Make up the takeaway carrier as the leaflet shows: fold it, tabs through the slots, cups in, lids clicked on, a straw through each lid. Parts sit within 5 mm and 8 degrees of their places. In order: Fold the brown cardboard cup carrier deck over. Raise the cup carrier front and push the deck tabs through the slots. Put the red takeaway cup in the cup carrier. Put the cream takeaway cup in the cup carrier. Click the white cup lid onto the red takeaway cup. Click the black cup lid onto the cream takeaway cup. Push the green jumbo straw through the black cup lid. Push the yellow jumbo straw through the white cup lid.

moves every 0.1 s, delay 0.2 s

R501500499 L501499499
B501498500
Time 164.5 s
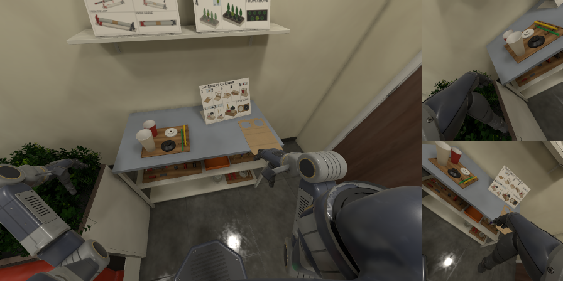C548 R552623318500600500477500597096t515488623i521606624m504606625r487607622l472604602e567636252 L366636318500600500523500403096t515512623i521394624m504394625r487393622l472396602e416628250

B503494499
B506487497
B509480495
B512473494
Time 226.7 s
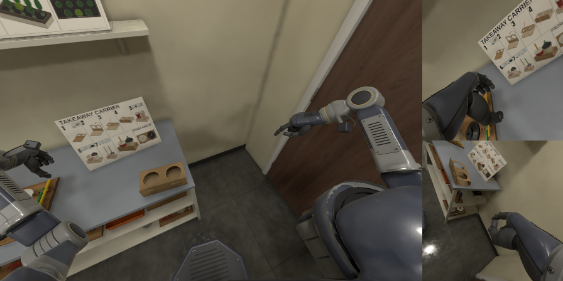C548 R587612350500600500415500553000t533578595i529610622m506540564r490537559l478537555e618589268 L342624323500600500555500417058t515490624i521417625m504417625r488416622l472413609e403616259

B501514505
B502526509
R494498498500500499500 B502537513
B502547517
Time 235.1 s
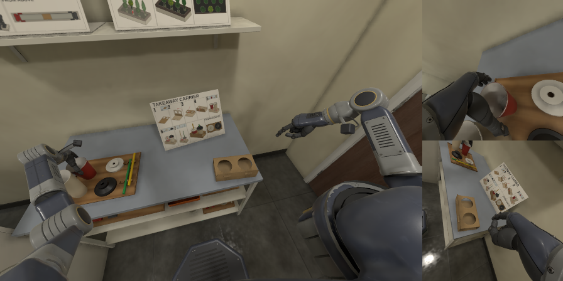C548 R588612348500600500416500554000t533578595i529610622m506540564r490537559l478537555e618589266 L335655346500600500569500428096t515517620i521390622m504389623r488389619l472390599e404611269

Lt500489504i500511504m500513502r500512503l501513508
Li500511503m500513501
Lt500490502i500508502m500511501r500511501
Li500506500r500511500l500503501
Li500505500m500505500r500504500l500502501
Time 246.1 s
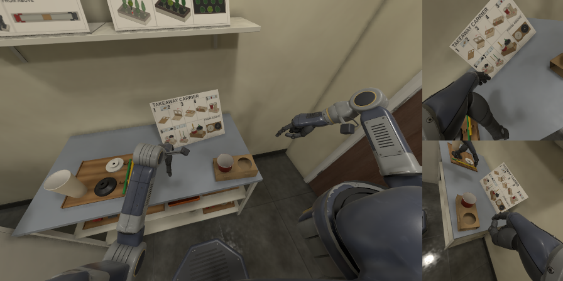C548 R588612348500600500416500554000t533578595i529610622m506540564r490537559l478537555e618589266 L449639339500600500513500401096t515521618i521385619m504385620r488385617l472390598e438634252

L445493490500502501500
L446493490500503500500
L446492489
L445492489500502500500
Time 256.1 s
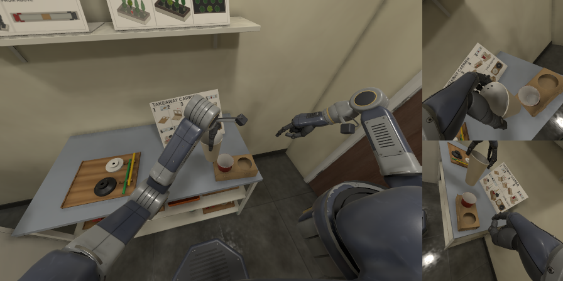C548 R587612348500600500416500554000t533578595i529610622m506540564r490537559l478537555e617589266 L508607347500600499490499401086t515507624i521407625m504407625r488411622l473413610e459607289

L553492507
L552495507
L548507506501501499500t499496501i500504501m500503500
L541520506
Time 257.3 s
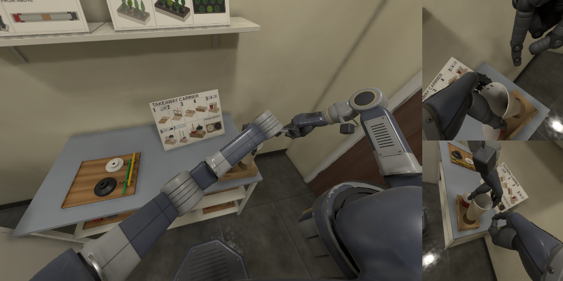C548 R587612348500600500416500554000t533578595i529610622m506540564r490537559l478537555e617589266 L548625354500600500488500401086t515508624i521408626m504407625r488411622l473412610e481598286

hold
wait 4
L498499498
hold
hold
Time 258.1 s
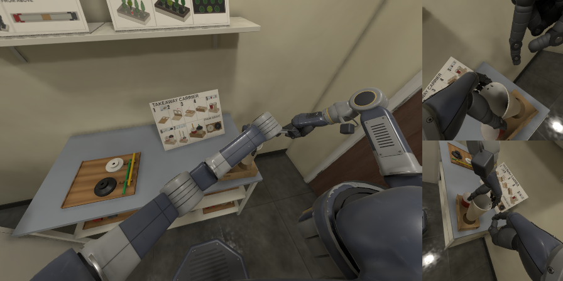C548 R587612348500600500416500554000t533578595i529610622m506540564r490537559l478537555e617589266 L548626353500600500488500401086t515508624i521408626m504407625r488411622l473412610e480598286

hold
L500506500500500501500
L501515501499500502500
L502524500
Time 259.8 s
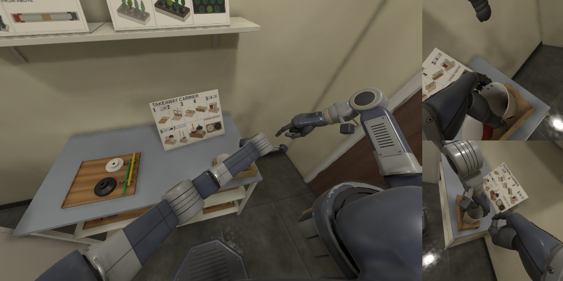C548 R587612348500600500416500554000t533578595i529610622m506540564r490537559l478537555e617589266 L549648354498600499488499401086t515508624i521408626m504407625r488411622l473412610e481603283

Lt500502500i500498500m500498500r500497500l500498499
Lt500503499i500496500m500496500r500496500l500497499
Lt500503499i500496500m500495500r500495500l500496499
Lt500511495i500486497m500484498r500484498l499484492
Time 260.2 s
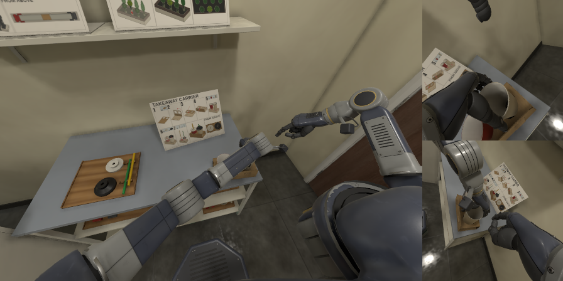C548 R587612348500600500416500554000t533578595i529610622m506540564r490537559l478537555e617589266 L549648354498600499488499401091t515511623i521405626m504405625r488409622l473410609e481603283

Lt499512494i500483494m500482495r500481496l499481489
Lt500508495r500482495
Lt501501498i500494496l500492495
hold
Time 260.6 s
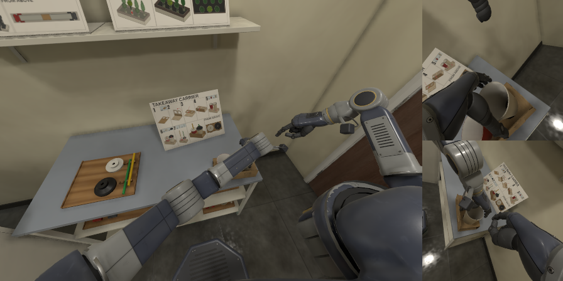C548 R587612348500600500416500554000t533578595i529610622m506540564r490537559l478537555e617589266 L549648354498600499488499401096t514523618i521388621m504386621r488388618l473393601e481603283

Lt502499500i500499499l499496497
L499497498i500499500
L499495498l499498498
L498493499
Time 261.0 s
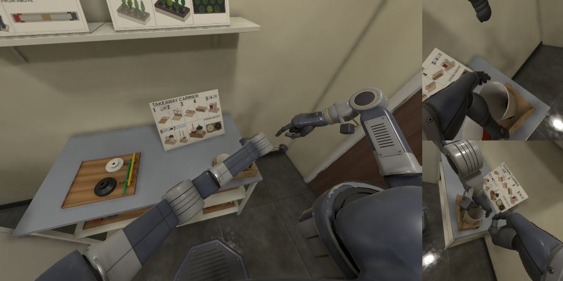C548 R587612348500600500416500554000t533578595i529610622m506540564r490537559l478537555e617589266 L549648354498600499488499401096t517521617i521386619m504385621r488384617l472389598e481603283

L494488499
L488484499500499500500l499497497
L473485499500497500500e481508505
L459488500500496500500
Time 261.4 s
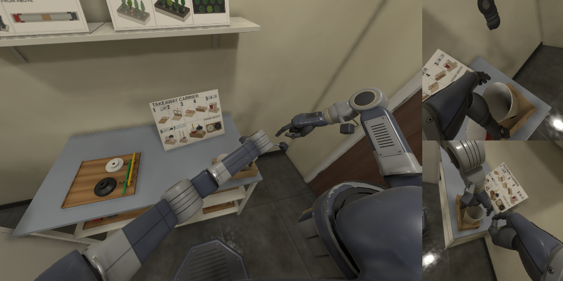C548 R587612348500600500416500554000t533578595i529610622m506540564r490537559l478537555e617589266 L546643354498600499489499401096t517521617i521385619m504385621r488384617l472390599e479604283

L450495500500496500500
L446500500500495500500
L444503500500494500500
L445504500500495501500
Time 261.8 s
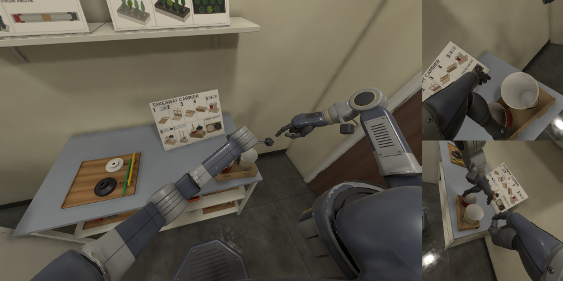C548 R587612348500600500416500554000t533578595i529610622m506540564r490537559l478537555e617589266 L527641355499600499495499400096t517521617i521385619m504385621r488384617l472390598e465613283

L445504500500495501500
L445504500500495500500
L445504501500495500500
L444504501500495500500
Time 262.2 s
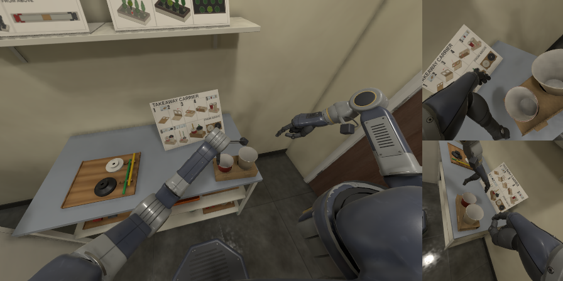C548 R587612348500600500416500554000t533578595i529610622m506540564r490537559l478537555e617589266 L503643356499600500503500400096t517521617i521385619m504385621r488384617l472390598e452621277

L444504500500494500500
L445504500500494500500
L446503500500495500500e480507489
L445503500500495500500
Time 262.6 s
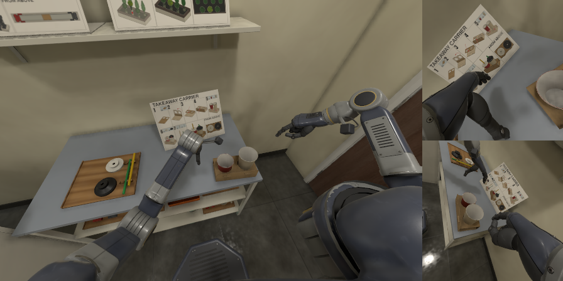C548 R587612348500600500416500554000t533578595i529610622m506540564r490537559l478537555e618589266 L479645357499600500512500401096t517521617i521385619m504385621r488384617l472390598e444626270

L445504500500495500500
L445504500500495500500
L445503501500495500500
L445503501500495500500
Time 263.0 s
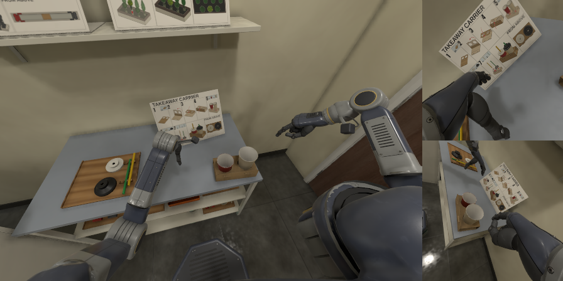C548 R588612348500600500416500554000t533578595i529610622m506540564r490537559l478537555e618589266 L455646357499600500519500402096t517521617i521385619m504385621r488384617l472390598e436629265

L445504500500495500500
L444504500500494500500
L445504500500494500500
L445503501500495501500
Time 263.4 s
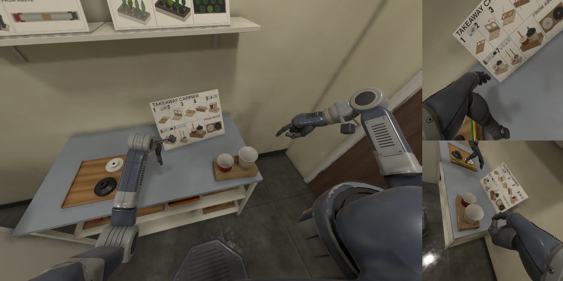C548 R588612348500600500416500554000t533578595i529610622m506540564r490537559l478537555e618589266 L431648358500600499527499404096t517521617i521385619m504385621r488384617l472390598e432629262

L445504500500495500500
L445504500501495500500
L445503500501494500500
L445503500500494500500
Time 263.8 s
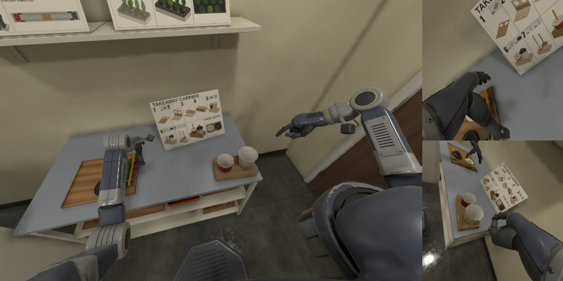C548 R588612348500600500416500554000t533578595i529610622m506540564r490537559l478537555e618589266 L407650359500600499534499406096t517521617i521385619m504385621r488384617l472389598e426627263

L445503500500495500500
L445504500501495500500
L445504500501495501500e478485507
L447503500501495501500
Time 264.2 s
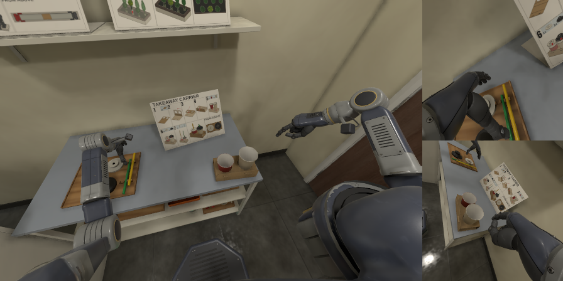C548 R588612348500600500416500554000t533578595i529610622m506540564r490537559l478537555e618589266 L384652360501600499542499409096t517521617i521385619m504385621r488384617l472389598e419623266

L457502499501496500500
L471501499500497500500
L486500499
hold
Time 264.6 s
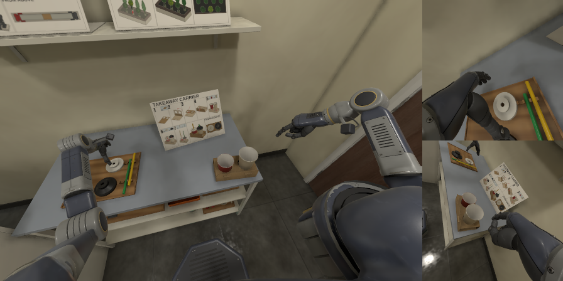C548 R588612348500600500416500554000t533578595i529610622m506540564r490537559l478537555e618589266 L365653361501600499547499412096t517521617i521385619m504385621r488384617l472389598e412616270

L500500499
hold
hold
Lt500499501i500501501r500502501
Lt500497503i501504503m501502502r500523504l500506504
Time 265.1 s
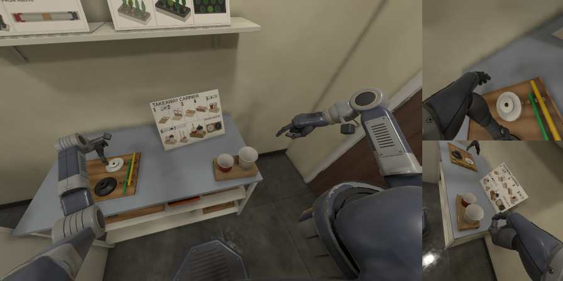C548 R588612348500600500416500554000t533578595i529610622m506540564r490537559l478537555e618589266 L364653361500600499547500412096t517521617i521385619m504385621r488384617l472389597e411616270

Lt499494504i502507504m502506503r500560490l502535509
Lt498492504i502508504m502508504r502566464l506565490
Lr503544449l506560460
Lr502515463l504529456
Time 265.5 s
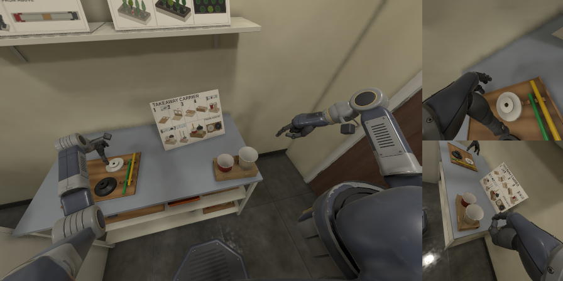C548 R588612348500600500416500554000t533578595i529610622m506540564r490537559l478537555e618589266 L364653361500600499547500412096t516516621i523392623m506391624r488445604l474431606e411616270

Ll501505476
Lr500500495l500500492
Ll501500496
Ll501500498
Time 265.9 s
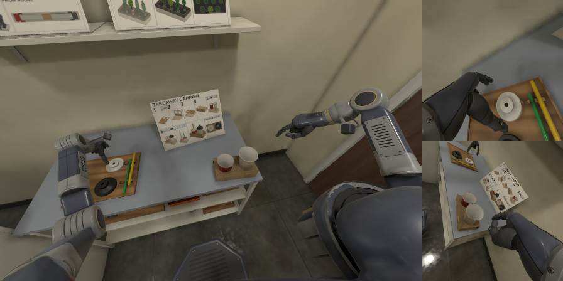C548 R588612348500600500416500554000t533578595i529610622m506540564r490537559l478537555e618589266 L364653361500600500547500412096t515512623i523394624m506393625r490460567l478461563e411616270

Ll500500499
Ll500500499
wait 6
L499510499501499500500t500492501i500506501m500504500
L497521498t500483501i500514501m500513500
L497530497t500484501i500514500m500513500
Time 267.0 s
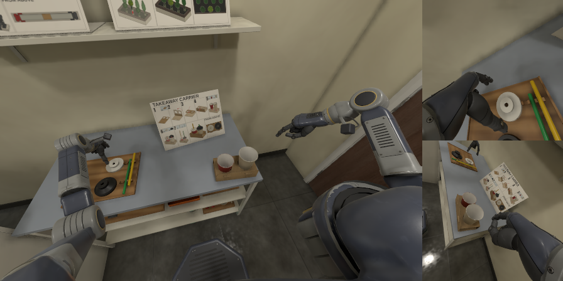C548 R588612348500600500416500554000t533578595i529610622m506540564r490537559l478537555e618589266 L364654361500600500547500412096t515512623i523395624m506393625r490460566l479461560e411616269

L496533498t500492500i500511499m500513500
L498531498t500494500i500505500m500506500
L499525498i500504500m500505500
L500518499t500496500m500501500
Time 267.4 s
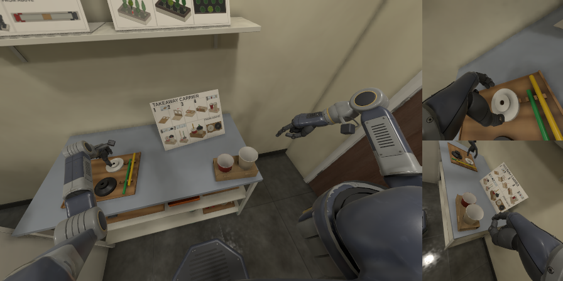C548 R588612348500600500416500554000t533578595i529610622m506540564r490537559l478537555e618589266 L363667360500600500548500412069t515495624i523412625m506410625r490460566l479461560e412617269

L500512499t500493500i500504500m500502500r500500498l500500498
L500506499t500500501i501500500m500503500r501500500l501500500
Lt500502500i500499500r500500501l500500501
Lr500500501l500500501
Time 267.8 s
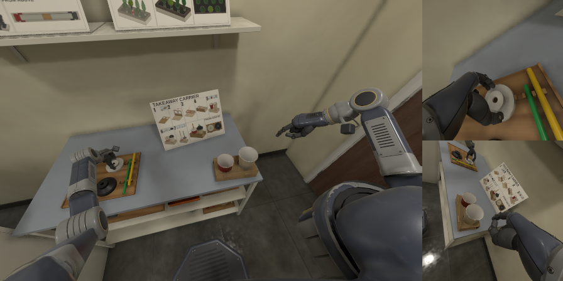C548 R588612348500600500416500554000t533578595i529610622m506540564r490537559l478537555e618589266 L363674360500600500548500412059t515489624i523416625m506412625r490460565l478461559e413617269

hold
hold
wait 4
Lt500491500i500509500m500508500
Lt500497500i500502500m500501500
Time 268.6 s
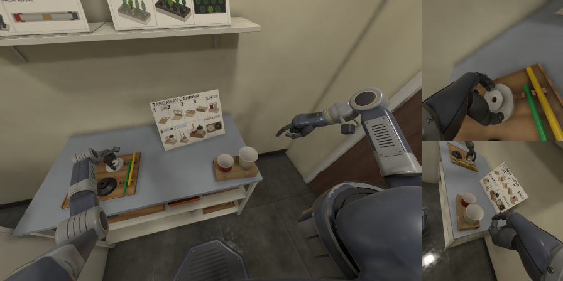C548 R588612348500600500416500554000t533578595i529610622m506540564r490537559l478537555e618589266 L363675360500600500548500412062t515492624i523415625m506415625r490460566l478461560e413617269

Lt501493500i500503500m500502500r500500499l500500499
Lt500496500i500505500m500505500r499500500l501500500
Li500505500m500505500r500500501
Lt500497500i500505500m501505500r500500501
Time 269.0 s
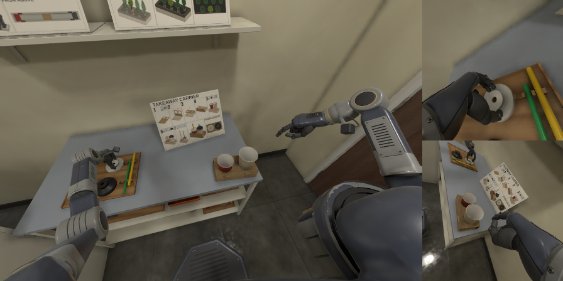C548 R588612348500600500416500554000t533578595i529610622m506540564r490537559l478537555e618589266 L363675360500600500548500412049t515484624i523421625m506420625r490460566l479461559e413617269

Lt500501500i500501500m501501500
Lt500496500i500501500m500502500r500500499l500500499
Lt501491499i500503500m500503499r500500497l500500498
Ll501500497
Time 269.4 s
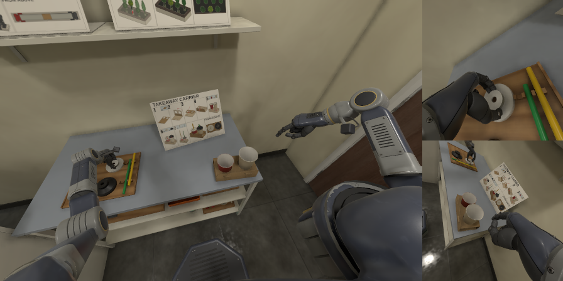C548 R588612348500600500416500554000t533578595i529610622m506540564r490537559l478537555e618589266 L363675360500600500548500412044t515483624i523424625m507424625r490460566l479461559e413617269

L500499499t500491499i500506499m500506499r500500497
L500498499r500500497l501500497
L501494499r500500497
L501488499r500500497l500500498
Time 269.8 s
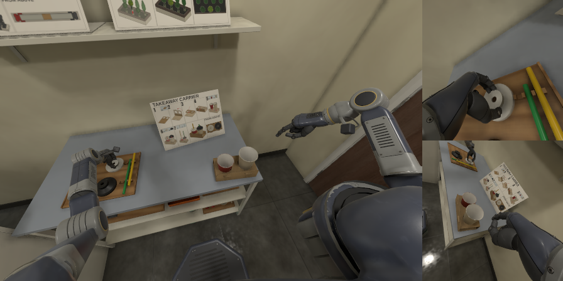C548 R588612348500600500416500554000t533578595i529610622m506540564r490537559l478537555e618589266 L363674360500600500548500412041t515481624i524426625m507425625r490460562l480461556e413617269

L504480499t501491499r500500497l500500498
L509473498
L517470498r500499498l500499498
L527472498
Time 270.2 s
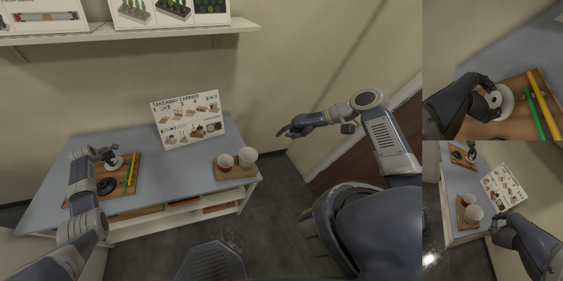C548 R588612348500600500416500554000t533578595i529610622m506540564r490537559l478537555e618589266 L365667360500600500548500412039t515480624i524426625m507426625r490460559l479461553e414619268

L537478497
L545484497r499499499l500499499
L550488497
L552491497
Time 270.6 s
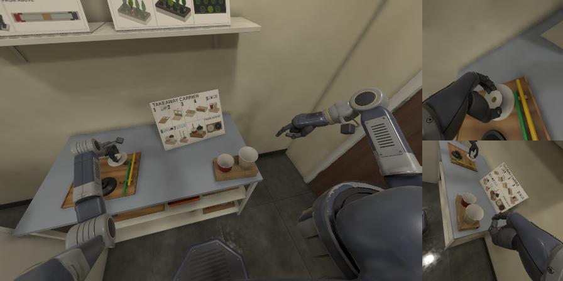C548 R588612348500600500416500554000t533578595i529610622m506540564r490537559l478537555e618589266 L380657359500600501548501412039t515480624i524427625m507426625r490459557l479460552e420624265

L552492496t501494499i499503500m500503499r500499499l500499499
L552492496l500499500
L552492497t501495499r500499500
L552492497
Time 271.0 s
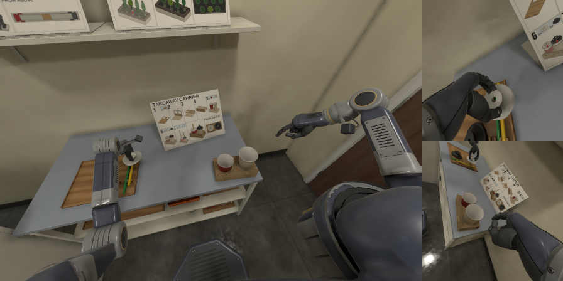C548 R588612348500600500416500554000t533578595i529610622m506540564r490537559l478537555e618589266 L403653358500600501548501412038t515480624i523427625m507426625r490458556l478458551e428628262

L552492496t500495499m500502500
L551492496t500494499l501501501e509501502
L551492496t500493499m500503500
L551492497t500492499i500505499m500505499
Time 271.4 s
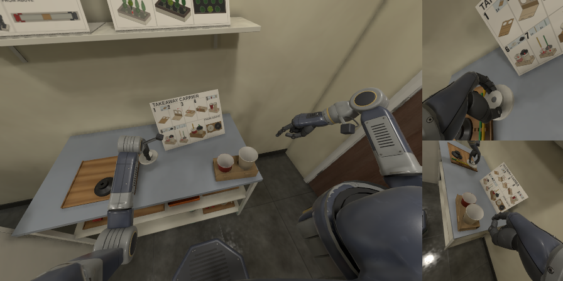C548 R588612348500600500416500554000t533578595i529610622m506540564r490537559l478537555e618589266 L426650357500600501548501412039t515480624i523427625m507426625r490458557l478458552e433630261

L552492497l500499499
L552492496t501493499m499504499
L551492496t501494499i500503500m499503499l500500501
L551491496t501495499i500502500m500502499r500500501
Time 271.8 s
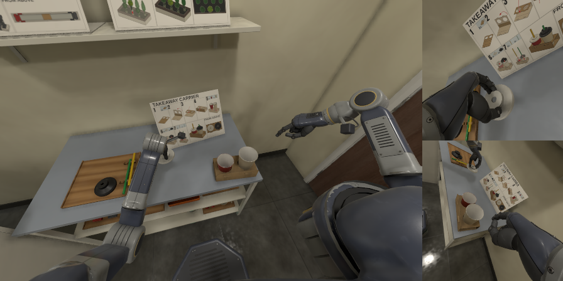C548 R588612348500600500416500554000t533578595i529610622m506540564r490537559l478537555e618589266 L449646355500600500548500412038t515480624i524427625m507427625r490458557l478458551e438629264

L551491497t500496500m500502500r500501502l501501502
L551492496i500502500m500501500r500501502l501501502
L551492496m500502500r500501502
L551492496t500497500m500501500r500500502l500501502
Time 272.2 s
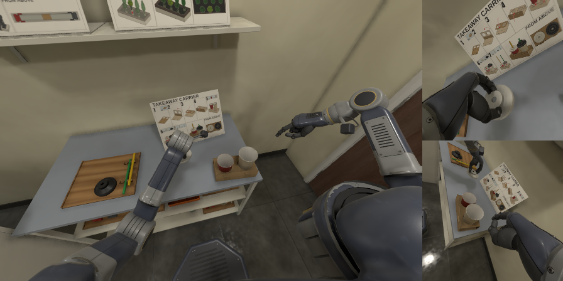C548 R588612348500600500416500554000t533578595i529610622m506540564r490537559l478537555e618589266 L471643354500600500548500412038t515480625i524427625m506426625r490458559l479459553e446626270

L552491497i500501500r500500502
L552491497t501498500r500500502l500500502
L551492496
L550493496r500501502e527481514
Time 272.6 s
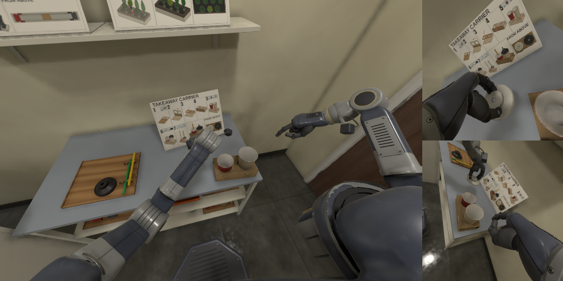C548 R587612348500600500416500554000t533578595i529610622m506540564r490537559l478537555e617589266 L494639353500600500548500412039t515481625i524427626m507426626r490459561l478460556e456620277

L547496496t500498499l501500501
L543502496
L533508497r500500501l500501501
L518511498
